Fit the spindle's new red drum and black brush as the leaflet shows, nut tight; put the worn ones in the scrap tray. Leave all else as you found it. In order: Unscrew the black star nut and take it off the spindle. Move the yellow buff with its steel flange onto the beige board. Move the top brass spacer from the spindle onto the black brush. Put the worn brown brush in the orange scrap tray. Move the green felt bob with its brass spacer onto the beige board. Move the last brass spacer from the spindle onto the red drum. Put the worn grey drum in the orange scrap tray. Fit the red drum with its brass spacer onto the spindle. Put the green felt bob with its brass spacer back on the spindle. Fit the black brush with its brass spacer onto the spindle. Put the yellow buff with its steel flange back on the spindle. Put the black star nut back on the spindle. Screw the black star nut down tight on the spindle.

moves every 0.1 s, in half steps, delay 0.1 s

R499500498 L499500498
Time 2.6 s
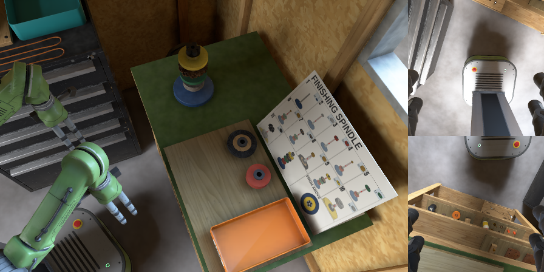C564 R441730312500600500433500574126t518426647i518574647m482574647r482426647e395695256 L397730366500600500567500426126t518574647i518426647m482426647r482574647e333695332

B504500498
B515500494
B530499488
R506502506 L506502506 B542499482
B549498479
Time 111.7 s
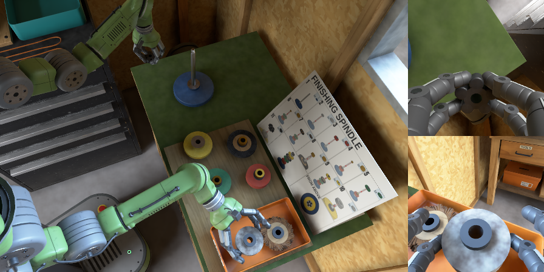C564 R538744284565550444435500424106t518439647i518560646m482544648r482455648e430707280 L454751453500600500405500531010t518513646i518487646m482478647r482523646e402700397

R497502499
R500512500
R502524499
R501536497
R499540498
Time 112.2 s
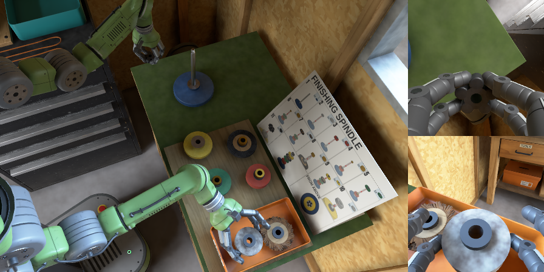C564 R539748284565550443435500424106t518439647i518560646m482544648r482455648e431708281 L454751453500600500405500531010t518513646i518487646m482478647r482523646e402700397

R497538499
R497530499
R497520499
R497514499
R499508498
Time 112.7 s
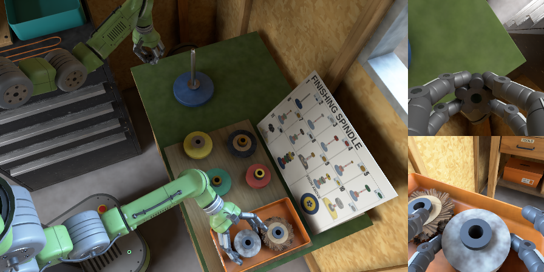C564 R538756284565550443434500424106t518439647i518560646m482544648r482455648e432710281 L454751453500600500405500531010t518513646i518487646m482478647r482523646e402700397

hold
hold
R497500499t500507500i500494500m500511500r500491500
Rm500517499r500485499
Rm500519498r500482498
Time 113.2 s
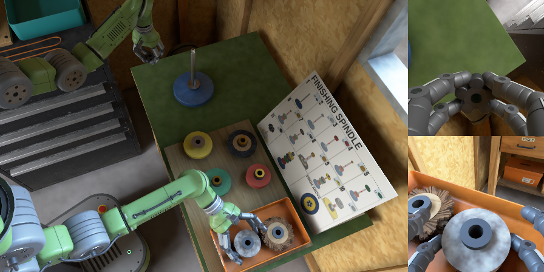C564 R538757284565550443435500424100t518442647i518558646m482547648r482453648e432710281 L454751453500600500405500531010t518513646i518487646m482478647r482523646e402700397

Rm500511498r500490498
R499498498m500499499r500501499
Rm500494500r500506500
hold
Rm500496500
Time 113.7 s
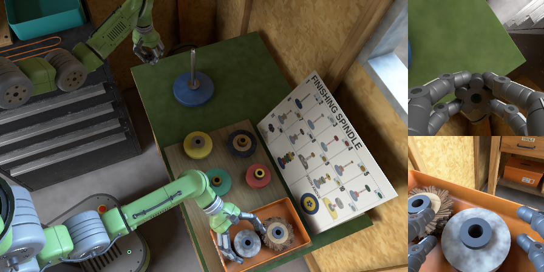C564 R538757284565550443435500424093t518446647i518555646m482556646r482445647e432710281 L454751453500600500405500531010t518513646i518487646m482478647r482523646e402700397

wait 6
R498500501
hold
hold
R499498498
hold
R499488498
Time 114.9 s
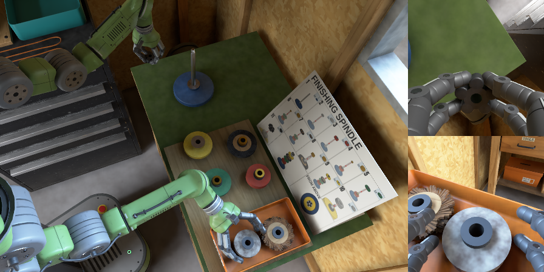C564 R538757284565550443435500424093t518446647i518555646m482554646r482445647e432710281 L454751453500600500405500531010t518513646i518487646m482478647r482523646e402700397

R499470498
R499446498
R498426501
R497424515500498500500
R498442538500496500500
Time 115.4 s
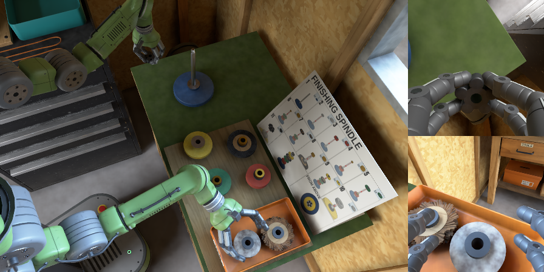C564 R538743286566550444435500424093t518446647i518555646m482554646r482445647e431707281 L454751453500600500405500531010t518513646i518487646m482478647r482523646e402700397

R498468565500494500500
R498488595499492498500
R497500614499490498500
R496504624500488500500
R495504626501486502500
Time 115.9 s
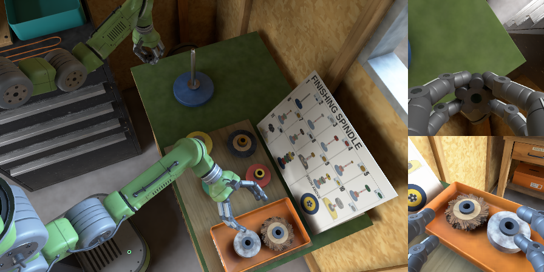C564 R538740310570549449441500419093t518446647i518555646m482554646r482445647e437705290 L454751453500600500405500531010t518513646i518487646m482478647r482523646e402700397

R494504625501486502500
R495506619503486501500
R497504614502488499500
R498502595502490499500
R497502568501492502500
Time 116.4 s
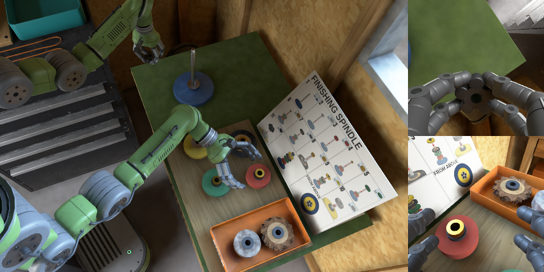C564 R538741340575549456449500414093t518446647i518555646m482554646r482445647e444701307 L454751453500600500405500531010t518513646i518487646m482478647r482523646e402700397

R497502536501494502500
R498500513
hold
hold
hold
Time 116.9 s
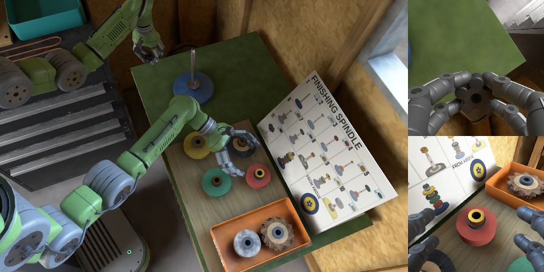C564 R538742345576550458452500412093t518446647i518555646m482554646r482445647e445700310 L454751453500600500405500531010t518513646i518487646m482478647r482523646e402700397

hold
hold
R501498497
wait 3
R508512493
R520524487
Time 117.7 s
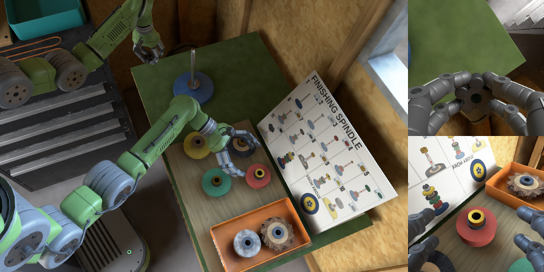C564 R539742345576550458452500412093t518446647i518555646m482554646r482445647e445700310 L454751453500600500405500531010t518513646i518487646m482478647r482523646e402700397

R532540480
R537548477
R539550476
R537546477
R529536482
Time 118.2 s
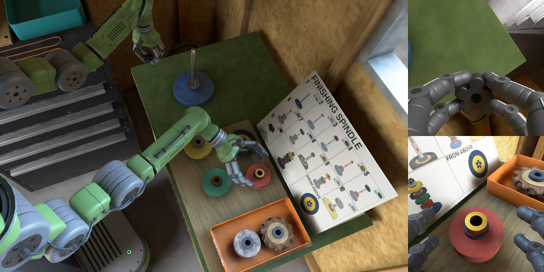C564 R548754340576550457451499413093t518446647i518555646m482554646r482445647e451702311 L454751453500600500405500531010t518513646i518487646m482478647r482523646e402700397

R519526485503498501500
R510512492
hold
hold
hold
hold
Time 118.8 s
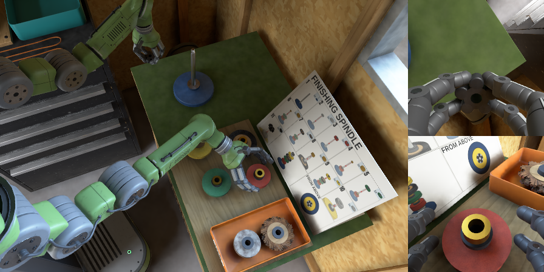C564 R551758338576550459452500412093t518446647i518555646m482554646r482445647e453702310 L454751453500600500405500531010t518513646i518487646m482478647r482523646e402700397

Rm500492500r500509500
Rm500481500r500519500
Rm500482500r500519500
Rm500484500r500516500
Rm500483499r500518499
Rr500518498
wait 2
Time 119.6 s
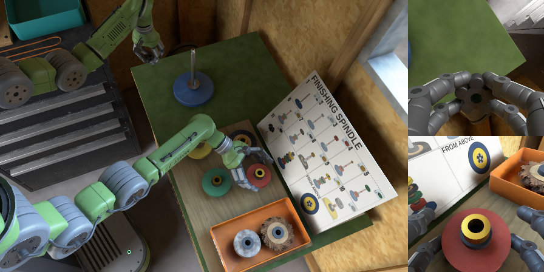C564 R551758338576550459452500412093t518446647i518555646m482545647r482456647e453702310 L454751453500600500405500531010t518513646i518487646m482478647r482523646e402700397

hold
R498478497
R497456499
R491432509
R484426520
R479438528
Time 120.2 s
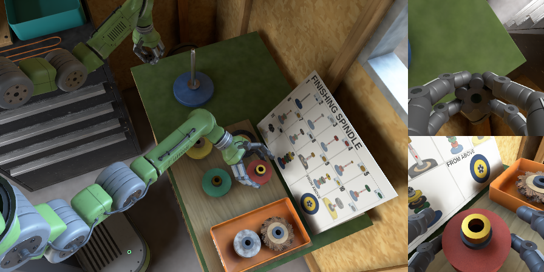C564 R550748340576550459452500412093t518446647i518555646m482545647r482456647e452701309 L454751453500600500405500531010t518513646i518487646m482478647r482523646e402700397

R479462528
R487482518
R495492507
hold
hold
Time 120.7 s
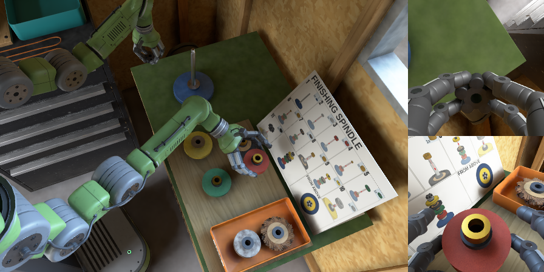C564 R547742345576550459452500412093t518446647i518555646m482545647r482456647e450698312 L454751453500600500405500531010t518513646i518487646m482478647r482523646e402700397

hold
hold
hold
R496498497
hold
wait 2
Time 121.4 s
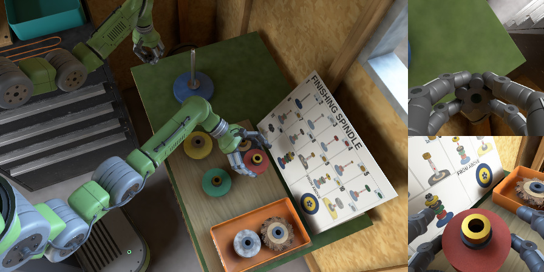C564 R547742345576550459452500412093t518446647i518555646m482545647r482456647e450698312 L454751453500600500405500531010t518513646i518487646m482478647r482523646e402700397

R488488511500494500500
R475476530500486500500e484494500
R459460555499474498500e470494496 Le503494501
R448446575499464498500
R439440587500458500500
